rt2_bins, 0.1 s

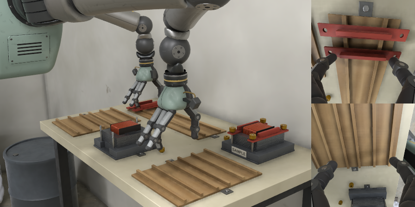R 362 -286 101, 1 1 -100, -100 -1 -1, 97, tips 0 -58 145, 23 103 129, 0 56 147, -23 101 131. L 635 279 39, 0 -6 -100, 100 1 0, 97, tips 0 58 145, 23 -103 129, 0 -57 147, -23 -98 133. Base. Camera -221 -1081 470, 53 81 -27, 83 -55 -3

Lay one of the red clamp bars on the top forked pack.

0 128 128 128 128 128 128 57 128 128 128 128 128 128 128 128 128 128 128 128 128 128 126 128 128 128 57 128 128 128 128 128 128 128 128 128 128 128 128 128 128 128
